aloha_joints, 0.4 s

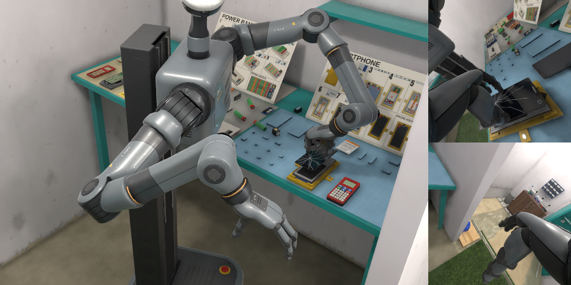R joints -35 55 63 136 82 -88 8, 353 -493 254, 0 0 -100, 100 0 0, 96, tips 17 -13 122, 29 106 123, 6 107 125, -18 107 121. L joints 101 45 -117 87 -49 88 26, 444 113 82, 0 0 -100, 95 -30 0, 31, tips 15 -14 124, 26 -79 125, 6 -45 63, -14 -43 56. Torso joints 668. Base. Camera 424 -1248 1026, -20 80 -57, 97 25 2
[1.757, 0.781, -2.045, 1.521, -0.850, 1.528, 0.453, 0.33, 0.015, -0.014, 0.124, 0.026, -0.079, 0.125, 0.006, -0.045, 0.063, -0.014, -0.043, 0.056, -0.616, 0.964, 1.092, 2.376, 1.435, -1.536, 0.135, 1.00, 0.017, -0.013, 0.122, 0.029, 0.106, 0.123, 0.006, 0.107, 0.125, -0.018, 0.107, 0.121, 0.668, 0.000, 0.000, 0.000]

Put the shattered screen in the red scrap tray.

[1.788, 0.806, -2.030, 1.539, -0.837, 1.563, 0.461, 0.17, 0.019, -0.039, 0.119, 0.024, -0.054, 0.119, 0.006, -0.045, 0.063, -0.013, -0.042, 0.056, -0.616, 0.964, 1.093, 2.376, 1.435, -1.536, 0.135, 1.00, 0.017, -0.013, 0.122, 0.029, 0.106, 0.124, 0.006, 0.107, 0.125, -0.018, 0.107, 0.121, 0.668, 0.000, 0.000, 0.000]
